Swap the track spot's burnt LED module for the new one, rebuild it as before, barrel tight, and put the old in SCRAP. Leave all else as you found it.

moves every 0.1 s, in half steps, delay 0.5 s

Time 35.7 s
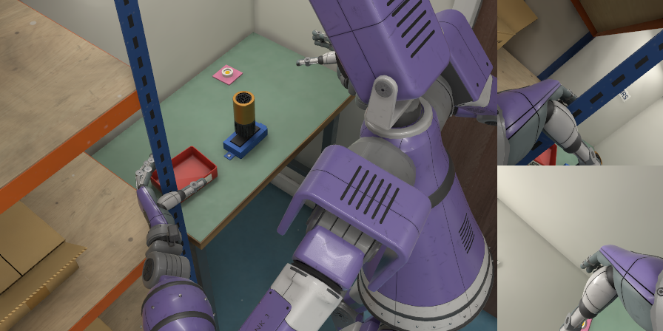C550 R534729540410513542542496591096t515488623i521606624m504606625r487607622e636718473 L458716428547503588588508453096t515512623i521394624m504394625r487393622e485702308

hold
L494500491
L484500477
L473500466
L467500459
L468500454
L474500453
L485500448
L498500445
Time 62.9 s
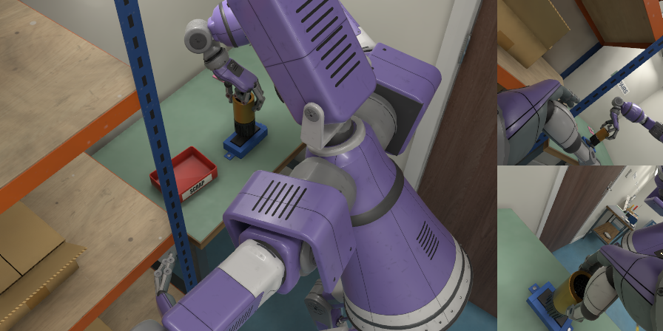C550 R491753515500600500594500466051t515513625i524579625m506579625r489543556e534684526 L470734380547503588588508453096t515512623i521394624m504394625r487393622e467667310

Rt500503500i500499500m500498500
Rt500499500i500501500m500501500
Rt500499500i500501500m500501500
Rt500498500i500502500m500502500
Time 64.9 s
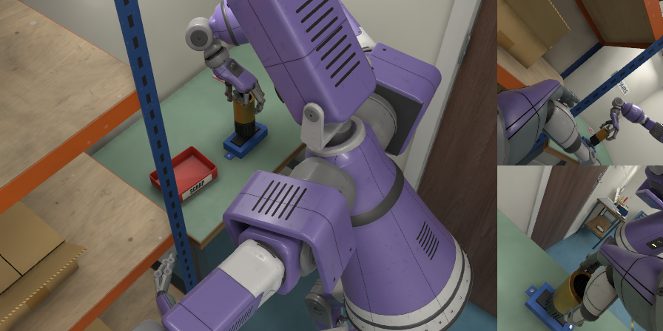C550 R491753515500600500584500446066t515506625i524587625m506587626r490541566e536685526 L470734380547503588588508453096t515512623i521394624m504394625r487393622e467667310

R500498500498612500500
R502500500499610502500e606502496
R502500500500608502500
R502500500500606502500
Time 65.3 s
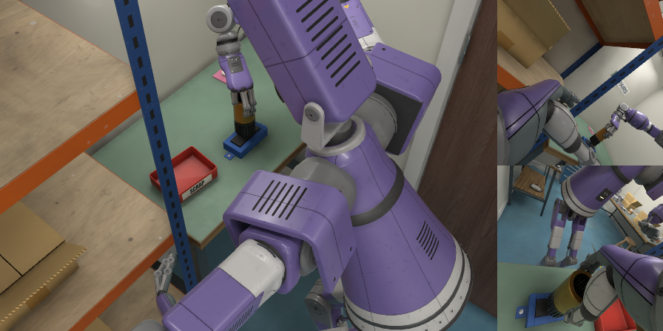C550 R491753515500600501522501403066t515506625i524587625m506587626r490541566e549686529 L470734380547503588588508453096t515512623i521394624m504394625r487393622e467667309

R500498498500598502500
R500500498500586502500
R500500498500580500500e536502489
R500500498498580500500
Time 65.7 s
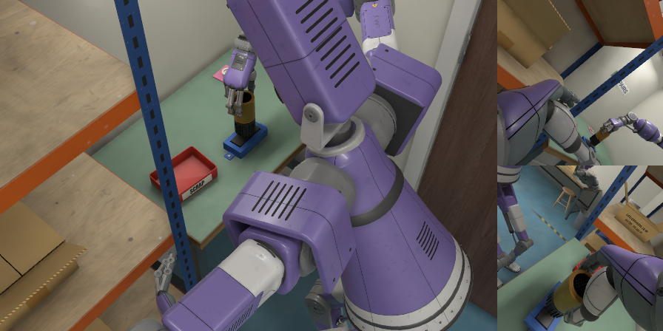C550 R491753515501600500446501416066t515506625i524587625m506587626r490541566e569687530 L470734380547503588588508453096t515512623i521394624m504394625r487393622e467667310

R500498498498578500500
R500502500500582500500
R499498502500586502500
R499498502500592502500
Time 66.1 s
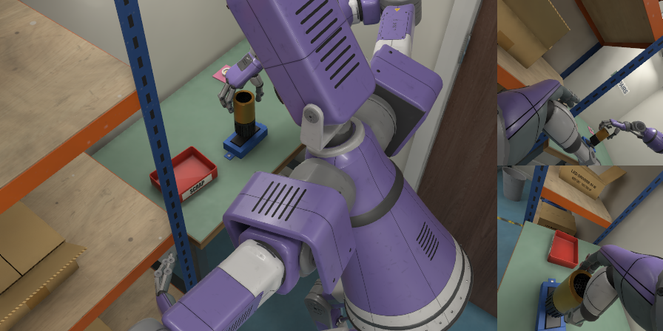C550 R491753515501600501405501469066t515506625i524587625m506587626r490541566e584689527 L470734380547503588588508453096t515512623i521394624m504394625r487393622e467667310

R498500500500600500500e426500519
R498500500500608500500
R498500500502610500500
R498500500502610500500e376490508
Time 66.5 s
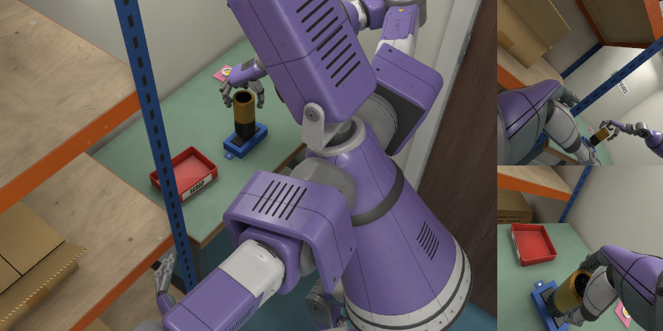C550 R491753515501600500403501526066t515506625i524587625m506587626r490541566e587689526 L470734380547503588588508453096t515512623i521394624m504394625r487393622e467667310

R498500500501612498500
R500500500500610498500e390494490
R501502498499612496500e399482484
R500500500499606496500e412460479
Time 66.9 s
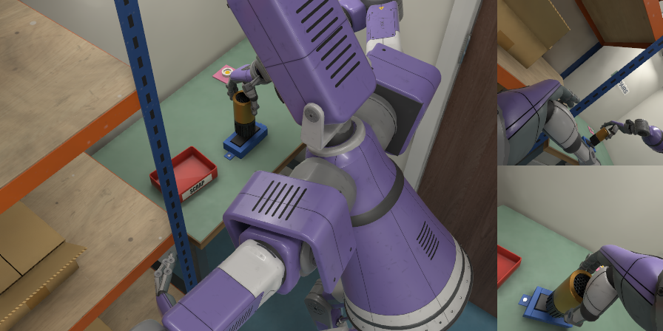C550 R491753515499600499444500583066t515506625i524587625m506587626r490541566e573689530 L470734380547503588588508453096t515512623i521394624m504394625r487393622e467667310

R498498500501584498500e435454479
R500500500500560498500e461466485
R502498500500530500500
R500498500500510500500
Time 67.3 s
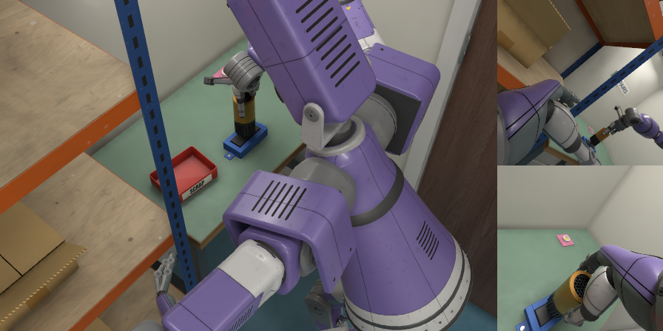C550 R491753515499600500521501598066t515506625i524587625m506587626r490541566e550688530 L470734380547503588588508453096t515512623i521394624m504394625r487393622e467667310

hold
hold
R500500500t500503500i500496500m500496500
Rt500508500i500495500m500495500
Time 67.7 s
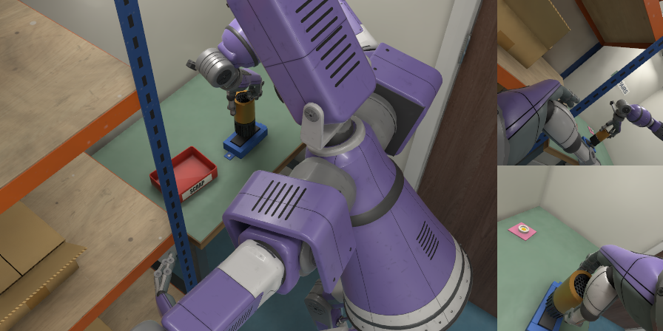C550 R491752515500600500568500573066t515506625i524587625m506587626r490541566e536681526 L470734380547503588588508453096t515512623i521394624m504394625r487393622e467667310

Rt500510500m500495500
Rt500504500i500495500m500495500
Rt500498500i500495500m500495500
Rt500505499i499497500m500497499
Rt501519497i499493499m500492498r500500497
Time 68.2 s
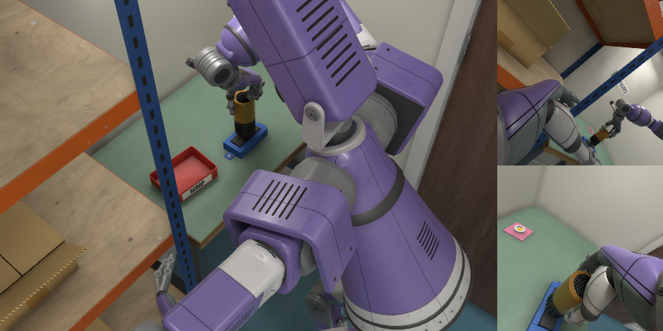C550 R491752515500600500569500572065t515507625i524586625m506586626r490541566e536680526 L470734380547503588588508453096t515512623i521394624m504394625r487393622e467667309

Rt502530494i499488498m500488496
R500500500500494500500t502529494i499487498m500487497r500500497
R500500500500474500500t502529494i499485498m500485497r500500497
R500500500500448500500t502526495i498487498m500486497
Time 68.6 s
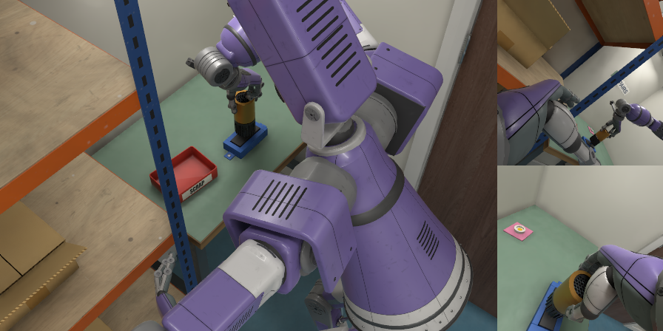C550 R491753515500600500569500572054t515512625i524581626m506581626r490541566e536680526 L470734380547503588588508453096t515512623i521394624m504394625r487393622e467667309

R500500502500420500500t501523496i498488499m500488498r500500497e542484510
R500500502500402500500t501520497i499490499m500490498r500500497
R500500500500392500500t501518497i499491499m500491498
R502500500500388500500t501516498i499493499m500492498r500501497
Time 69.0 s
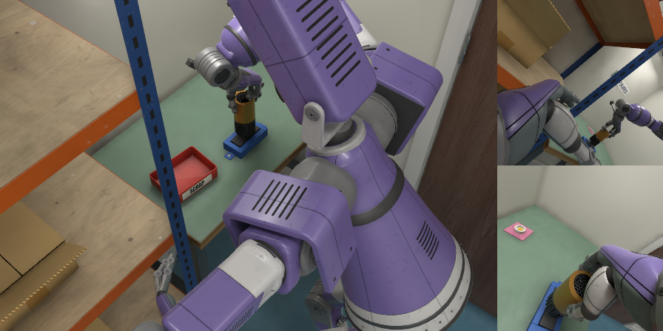C550 R491753515500600500568500573051t515514624i524580625m506580625r490541563e536680526 L470734380547503588588508453096t515512623i521394624m504394625r487393622e467667309

R502500500500390500500t501515498
R500500500500388500500t500514498m500493498e632540502
R500500500500390500500t500515498r500501499
R500500502500390500500t500517497i499492499m501492498
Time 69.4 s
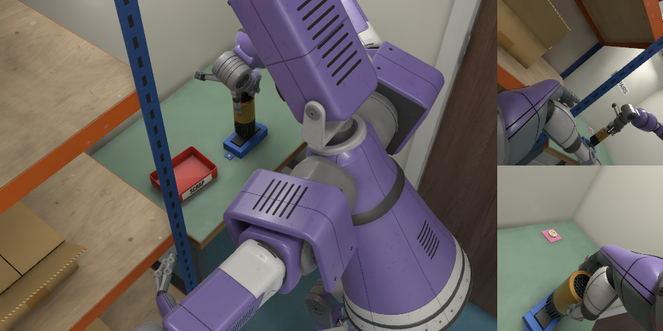C550 R490753515500600500523500597051t515514624i524579626m506580625r490541559e544678528 L470734380547503588588508453096t515512623i521394624m504394625r487393622e467667309

R500500502498402500500t500519497i499491499m501491498r500501499
R500500500498410500500t500521497i499490499m500490498
R500500502498414500500t500520497
R500500502498418500500
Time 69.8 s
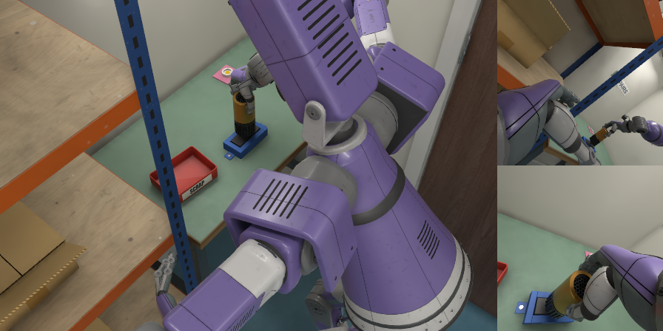C550 R491753515501600500447500585051t515514624i524579625m506580625r490542556e567682530 L470734380547503588588508453096t515512623i521394624m504394625r487393622e467667309

R500500502500420500500t501519497
R500500502500420500500
R500500502500416500500
R499500502500412500500e448498513
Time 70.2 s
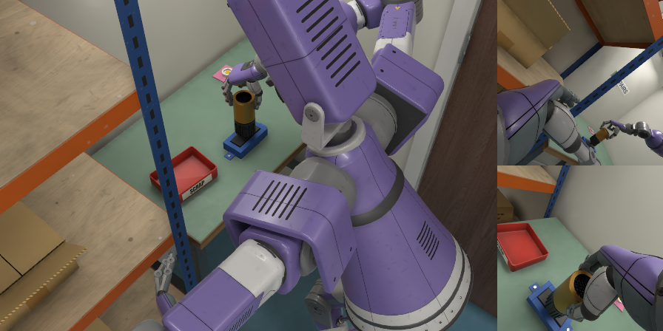C550 R491753515501600500404501527051t515514624i524579625m506580625r490543555e585688527 L470734380547503588588508453096t515512623i521394624m504394625r487393622e467667310

R498500500500400500500
R500500500500394498500t499518497i499491499m501491498
R500500500500388498500
R500500500500386498500
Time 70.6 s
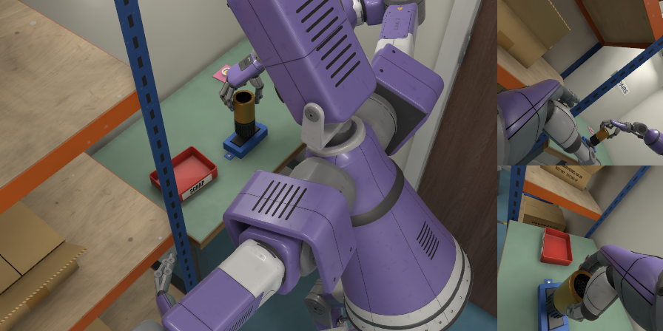C550 R491752515500600501405501470051t515514624i524580625m506580625r490543555e585688527 L470734380547503588588508453096t515512623i521394624m504394625r487393622e467667310

R500500498500388498500e397496499
R500500498500390498500
R500498500501388498500e400484486
R500498500501390498500
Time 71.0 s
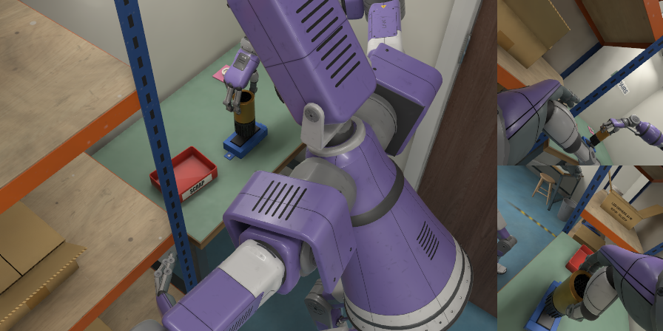C550 R491752515499600501454500411051t515514624i524580625m506580625r490543555e567688530 L470734380547503588588508453096t515512623i521394624m504394625r487393622e467667310

R500498500503390497500e427486481
R500498498501398498500
R500498500501416498500
R500498500502442500500e477488491
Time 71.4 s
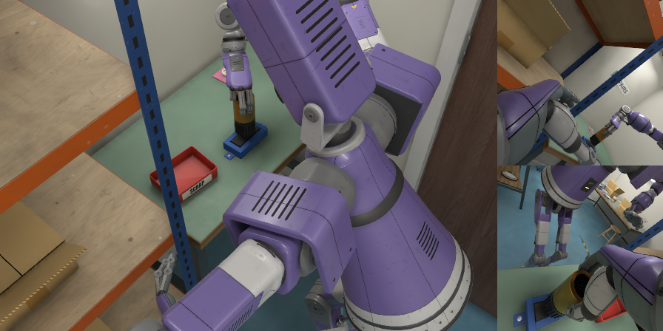C550 R491752515499600499523500403051t515514624i524580625m506580625r490543555e552687530 L470734380547503588588508453096t515512623i521394624m504394625r487393622e467667310

R500498500502472500500
hold
hold
Rt500515498i499492499m500492499
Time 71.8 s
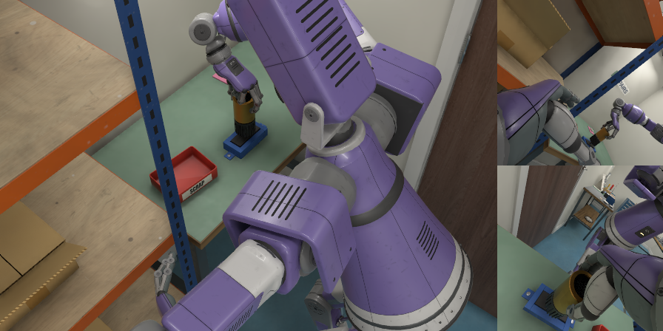C550 R491752515500600499588500452051t515514624i524580625m506580625r490543555e536685526 L470734380547503588588508453096t515512623i521394624m504394625r487393622e467667310

Rt500506500i500497500m500497500
Rt500499500i500501500m500501500
R500500500t500499500
Rt500499500i500502500m500502500
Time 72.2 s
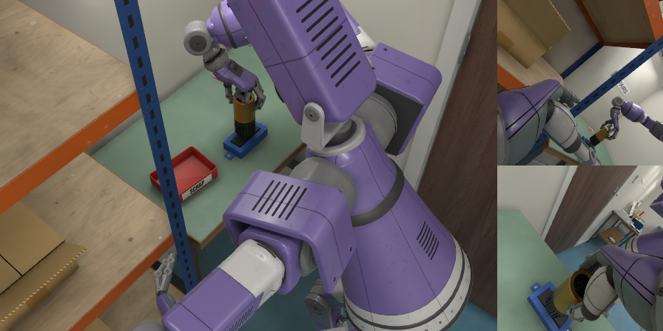C550 R491752515500600500595500469051t515514624i524580625m506580625r490543555e534683526 L470734380547503588588508453096t515512623i521394624m504394625r487393622e467667310

Rt500498500i500502500m500502500
Rt500495500i500504500m500504500r500500501
Rt500494500i499505500m500505500r500498505
Rt500496500r500498507
Rr500498507
Rr500499505
Rr500500503
Rr500500502
R500500500500516500500
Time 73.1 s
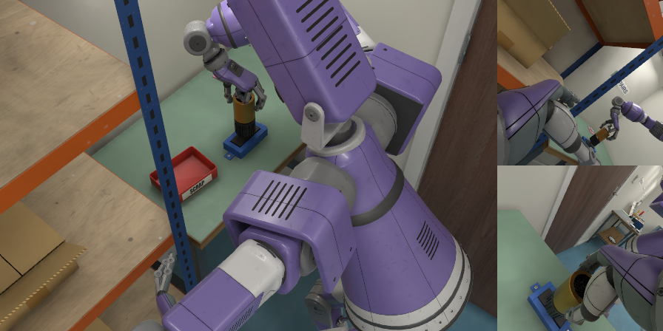C550 R491752515500600500595500469063t514508624i524585625m506586625r490542557e534684526 L470734380547503588588508453096t515512623i521394624m504394625r487393622e467667310

R500500500500540500500
R500500500500570500500
R500500500500594500500e543508514
R500500500500608500500
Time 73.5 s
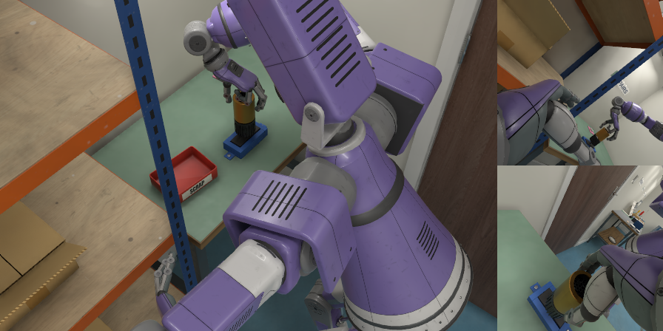C550 R491752515500600500595500469066t514506624i523587625m506587625r490540565e534684526 L470734380547503588588508453096t515512623i521394624m504394625r487393622e467667310

R500500500500608500500e574504516
R502500500498610500500
R500500500499610502500e598504511
R500500502500608502500
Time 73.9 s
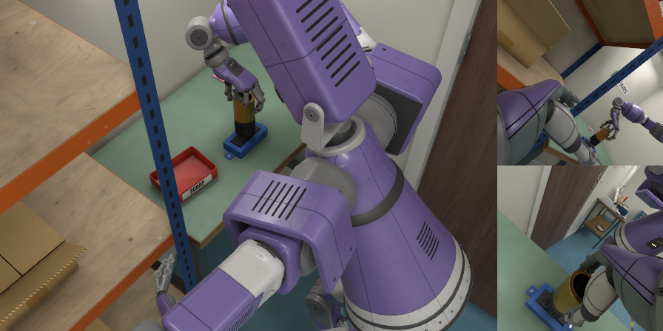C550 R491752515500600500583500445066t514506624i523587625m506587625r490540566e537685527 L470734380547503588588508453096t515512623i521394624m504394625r487393622e467667310

R500498500500610500500
R502500500500610500500e599502492
R502500500500610502500
R500500500500604502500
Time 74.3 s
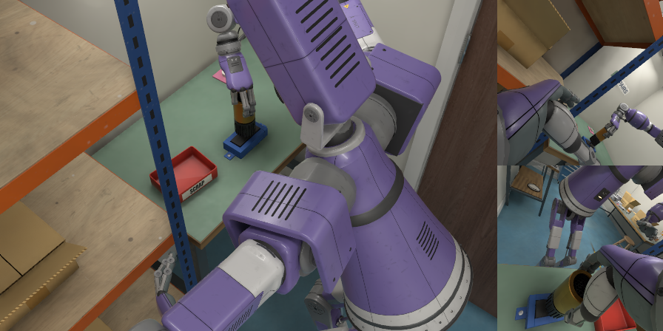C550 R491752515501600500510500401066t514506624i523587625m506587625r490540566e556687530 L470734380547503588588508453096t515512623i521394624m504394625r487393622e467667310

R500500498500590502500
R500498498500584502500
R500498498500582502500
R500500498498580500500
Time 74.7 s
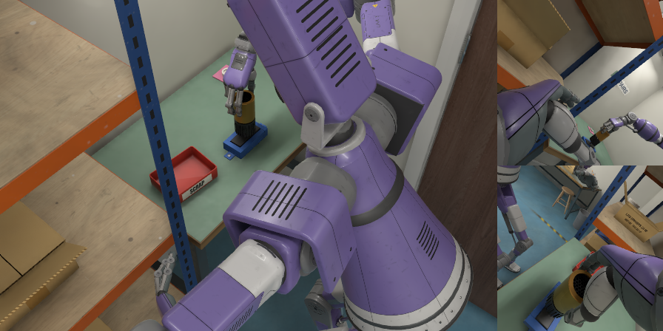C550 R491752515501600500445501417066t514506624i523587625m506587625r490540566e571687530 L470734380547503588588508453096t515512623i521394624m504394625r487393622e467667309

R500500498498580500500
R500500500500584500500
R498500500502588501500
R498500500502598501500e433488519
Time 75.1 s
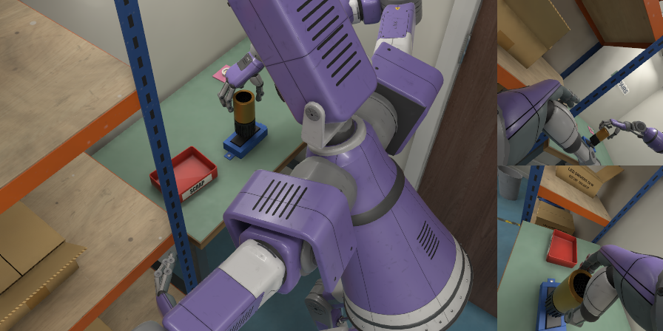C550 R491752515501600501404501471067t514506624i523587625m506587625r490540566e585688527 L470734380547503588588508453096t515512623i521394624m504394625r487393622e467667309

R497498503500606502500
R497498503500612500500
R498500500500610500500e372486507
R500500500501610498500
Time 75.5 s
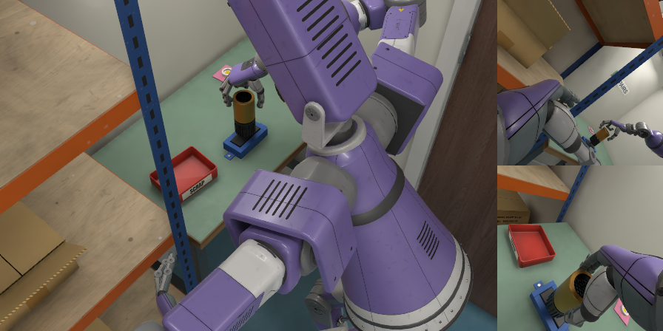C550 R491752515501600499404501528067t514506624i523587625m506587625r490540566e586689527 L470734380547503588588508453096t515512623i521394624m504394625r487393622e467667309

R500500500501612498500
R500502500500610498500e402496486
R502502500500608498500e410472479
R500498500500592498500e431464480
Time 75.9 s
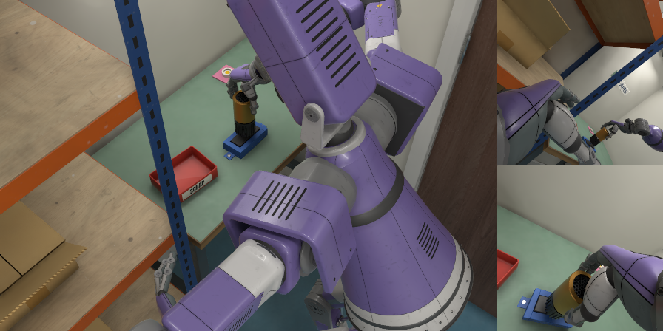C550 R491752515499600499448500586067t514506624i523587625m506587625r490540566e569687530 L470734380547503588588508453096t515512623i521394624m504394625r487393622e467667310

R500498498500568498500e455472485
R500498500500538498500
hold
hold
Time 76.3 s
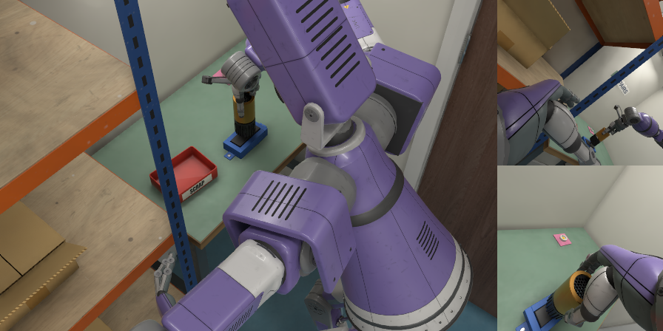C550 R491752515499600500524500597067t514506624i523587625m506587625r490540566e546686529 L470734380547503588588508453096t515512623i521394624m504394625r487393622e467667310

R500500500500500500500
hold
Rt501502500i500498500m500498500
Rt501508500i500492500m500492500
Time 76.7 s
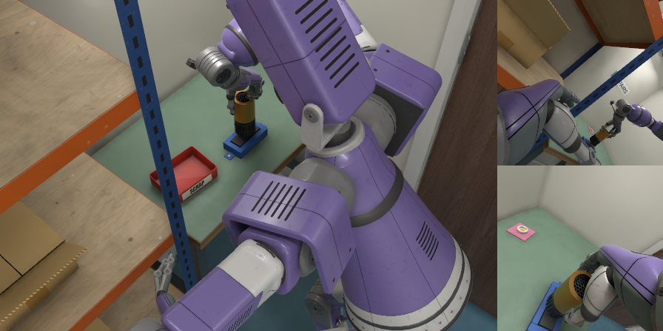C550 R490752515500600500568500573067t514506624i523587625m506587625r490540566e536680526 L470734380547503588588508453096t515512623i521394624m504394625r487393622e467667310

Rt500510500i500495500m500495500
Rt500505500i500495500m500495500
Ri500498500
Rt501514498i500493499m500493498r500500498
Rt502526495i499488498m500488497r500500497
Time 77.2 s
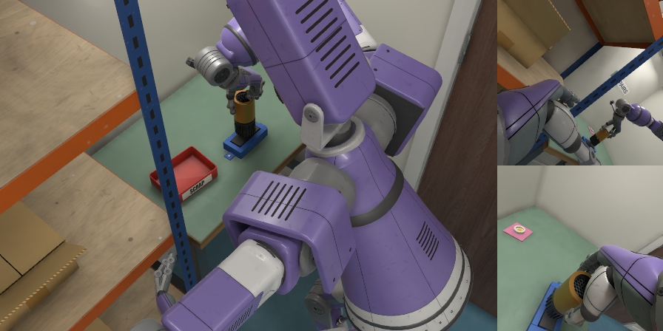C550 R491752515500600500569500572064t515507624i523586625m506586625r490540566e536681526 L470734380547503588588508453096t515512623i521394624m504394625r487393622e467667310

Rt502530494i499486498m500487497r500500497
R500500500500498500500t502530494i499484498m500485497r500500497
R500500500500480500500t502528494i499485498m500486497r500500497
R500500500500456500500t501525495i498487498m500487497r500500497e517488504
R500500500500424500500t501522496i498489499m500489498r500500497
R500500500500402500500t501519497i498490499m500491498r500501497
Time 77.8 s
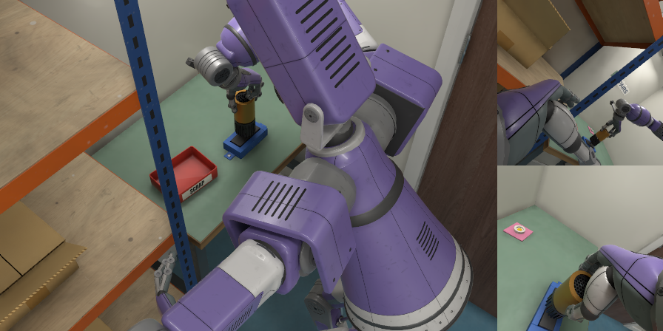C550 R491752515500600500569500572051t515514624i524580625m506580625r490540564e536681526 L470734380547503588588508453096t515512623i521394624m504394625r487393622e467667310

R502498500500388500500t500517497i499491499e582492516
R502500500500386500500t500516498i499491499m500492499
R500500500498386500500t500516498i499492499r500501499e622524511
R500500500498388500500
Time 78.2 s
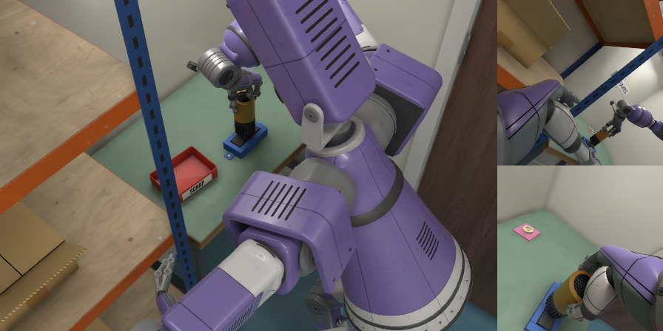C550 R491752515500600500557500582051t516514624i524579625m506579625r490540560e538680526 L470734380547503588588508453096t515512623i521394624m504394625r487393622e467667310

R502498500500388500500r500501499
R502498500500390500500
R500500502498398500500
R500500502498410500500
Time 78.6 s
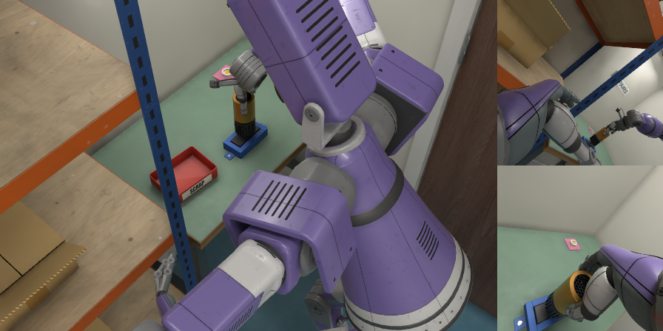C550 R491752515500600500485500599051t516513624i524579625m506579625r490541557e553679529 L470734380547503588588508453096t515512623i521394624m504394625r487393622e467667310

R500500502498414500500
R500500502498418500500
R500500502498422500500
R500498502498422500500
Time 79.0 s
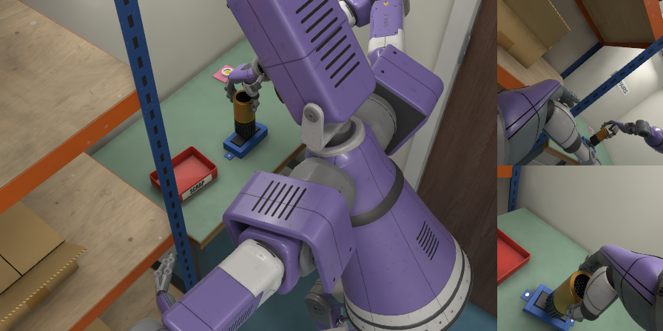C550 R491752515501600500418501557051t516513624i524580625m506580626r490542556e579686528 L470734380547503588588508453096t515512623i521394624m504394625r487393622e467667310

R499498502498418499500
R499498502498416499500e450500515 Le498500500
R499498502498406500500
R500498500498396500500
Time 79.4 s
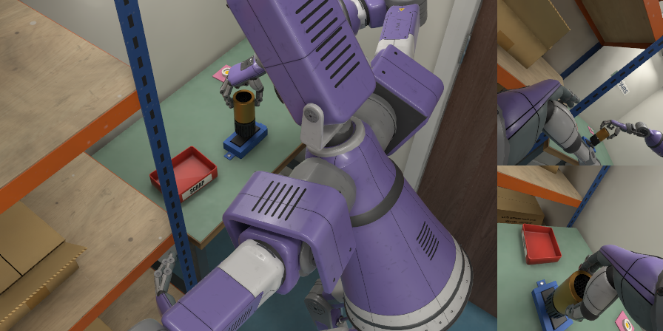C550 R491752515501600501400501498051t516514624i524580625m506580626r490542556e587688526 L470734380547503588588508453096t515512623i521394624m504394625r487393622e467667310

R498498500500402500500
R498498499500422498500
R500496498500450498500e447492503
R500494500
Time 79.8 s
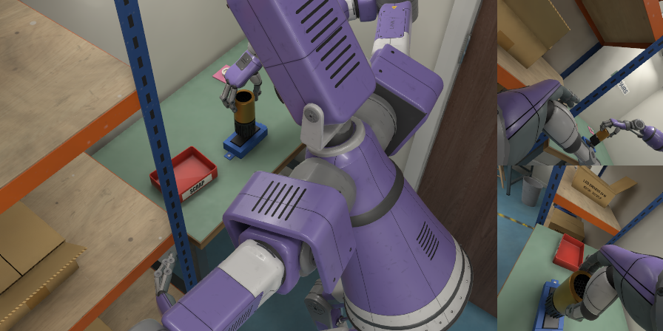C550 R491752515500600501418501443051t516514624i524580625m506580626r490542556e581688528 L470734380547503588588508453096t515512623i521394624m504394625r487393622e466667310

R500492500
R500494500
hold
hold
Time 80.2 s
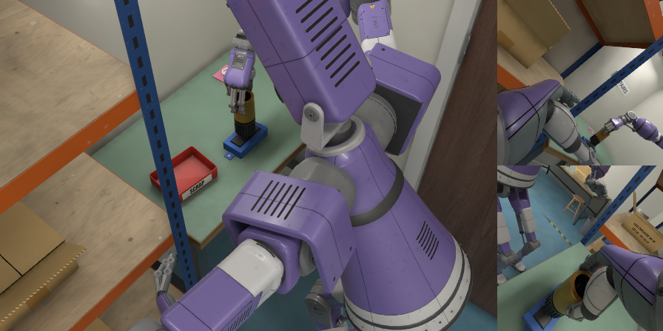C550 R491752515499600500470500405051t516514624i524580625m506580626r490542556e565688530 L470734380547503588588508453096t515512623i521394624m504394625r487393622e466667310

R500496500
R500484500500506500500t499516498i499491499m500491498r499501500
R500470500500514500500
R502452500500524500500
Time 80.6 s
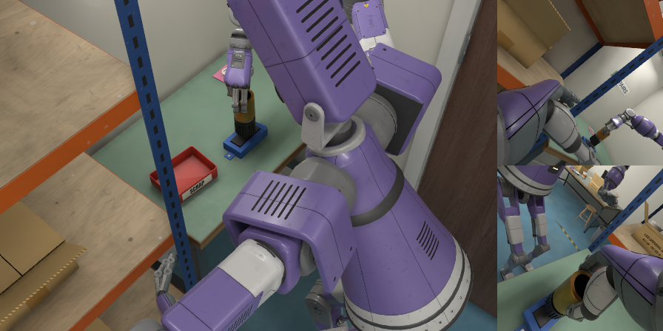C550 R491751515500600500479500402051t515514624i524580625m506580626r490542556e562687531 L470734380547503588588508453096t515512623i521394624m504394625r487393622e466667310

R500440500500530500500
R500434500500532500500
R496436501500530500500t501517498
R476444512500526500500
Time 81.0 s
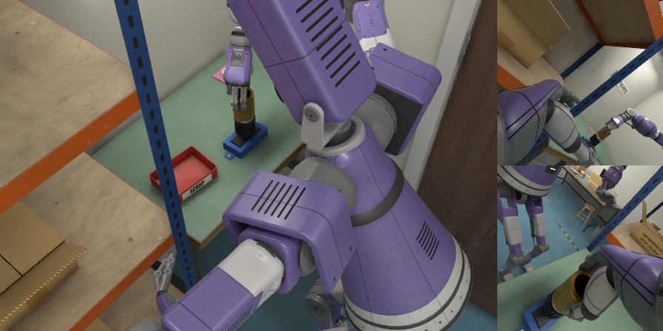C550 R490749515500600500477500403051t515514624i524580625m506580626r490543556e563687531 L470734380547503588588508453096t515512623i521394624m504394625r487393622e466667310

R455456526500520500500e470476503
R431474538500514500500
R419488545500512500500
R420514545500514500500
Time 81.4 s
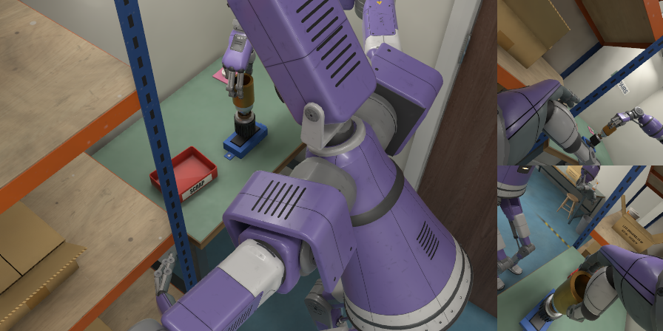C550 R491736515500600500457500410051t514513624i524579625m506580626r489543556e569684530 L470734380547503588588508453096t515512623i521394624m504394625r487393622e466667310

R429538538500516500500
R442566533500520502500e446516497
R452586529500522502500t502517498i499491499
R457598525502524501500
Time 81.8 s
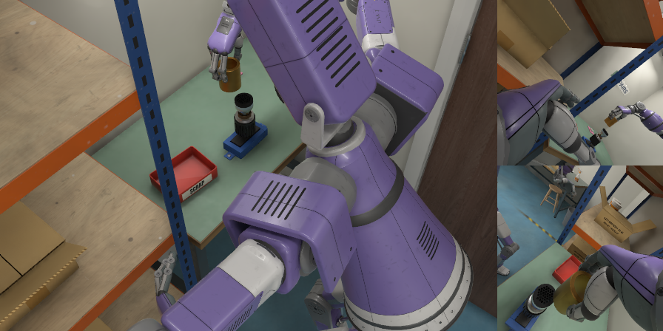C550 R480728521500600500445500417051t514513624i524579625m506580626r489543556e564680530 L470734380547503588588508453096t515512623i521394624m504394625r487393622e466667310

R458600523502524500500
R456600523502526500500
R459602525500526502500e456546488
R462596522500524502500
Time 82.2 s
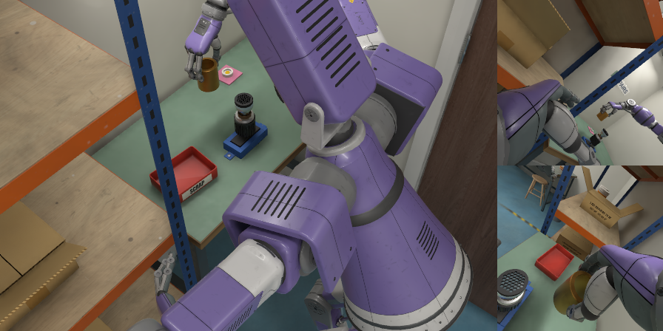C550 R466737529500600499434500425051t514513624i524579625m506580626r489543556e550682529 L470734380547503588588508453096t515512623i521394624m504394625r487393622e466667310

R469588518502520501500
R482570511
R495552503
R500534500500502500500
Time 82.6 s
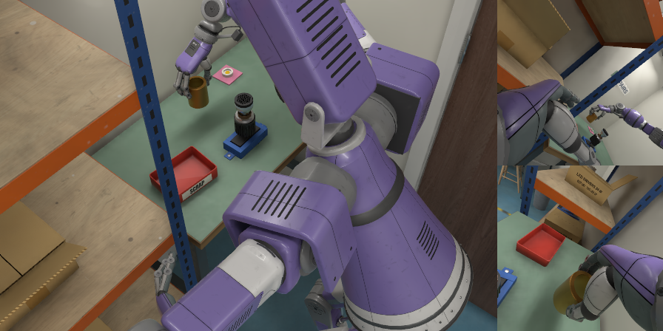C550 R456760534501600499421500439051t515513624i524579625m506580626r489543556e539693527 L470734380547503588588508453096t515512623i521394624m504394625r487393622e466667310

R500524500
hold
R500504500
hold
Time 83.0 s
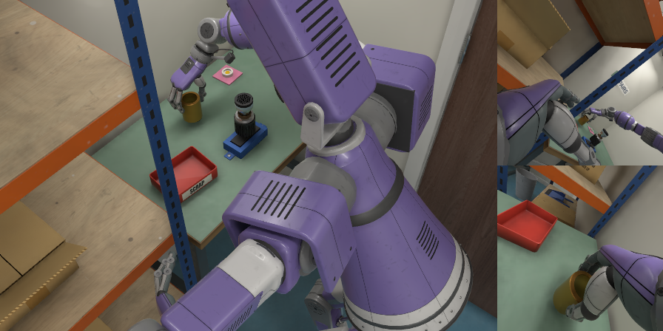C550 R452775537500600500416500446051t515513624i524579625m506580626r489543556e533701524 L470734380547503588588508453096t515512623i521394624m504394625r487393622e466667310

hold
Rt501513498i499493499m500494498
Rt500505500i500498500m500498500
Rt500499500i500501500m500501500
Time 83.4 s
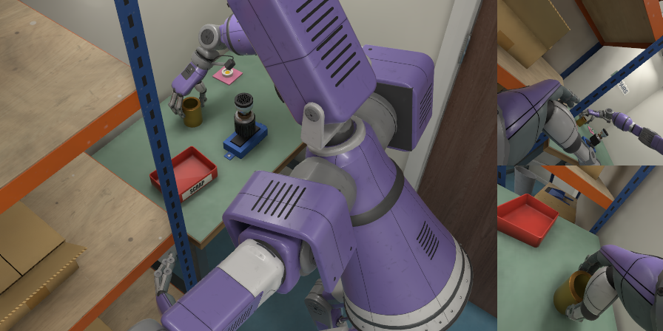C550 R452778537500600500415500447051t515513624i524579625m506579625r489543556e532703524 L470734380547503588588508453096t515512623i521394624m504394625r487393622e466667310

Rt500499500i500502500m500501500
Rt500499500i500502500m500502500
Rt500498500i500502500m500502500
Rt500495500i500505500m500506500r500499501
Rt500493500i500507500m500508500r500499505
Rm500506500r501497507
Rr501498507
Rt500499500
Rr500500503
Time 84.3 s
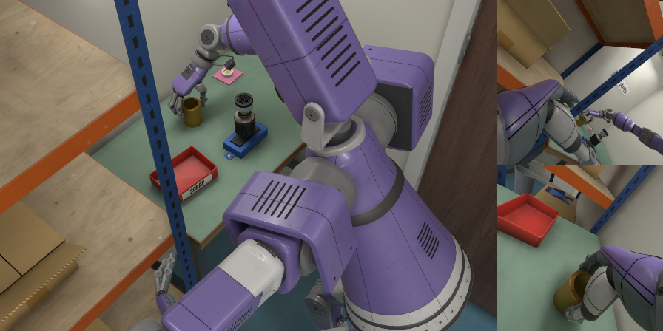C550 R452778537500600500415500447057t515511625i524582625m506582625r489543556e532703524 L470734380547503588588508453096t515512623i521394624m504394625r487393622e466667310

hold
R500498500
hold
hold
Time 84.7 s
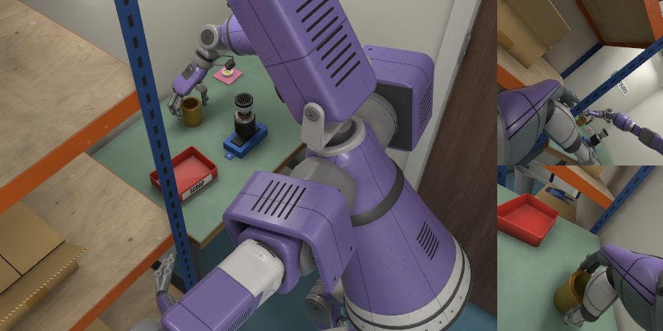C550 R452778537500600500415500447070t515504625i524589625m506589625r490540563e532703524 L470734380547503588588508453096t515512623i521394624m504394625r487393622e466667310

hold
R500480500
R500456500t501508500i499496500m500496499r500500499
R505432497500502500500t500502500i500498500m500498500r500500501e524450515
